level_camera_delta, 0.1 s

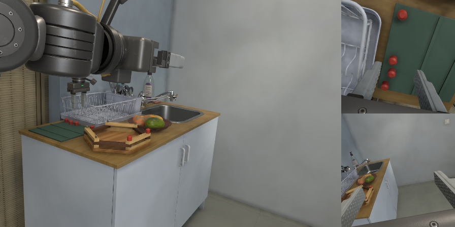R -37 24 511, 42 9 90, 91 0 -42, 110. L -449 336 1385, 1 100 0, -47 0 -88, 53. Base. Camera 1311, 2 24 97, 100 -9 0

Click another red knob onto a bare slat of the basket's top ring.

R500500500 L459518516500501500500 B500500500
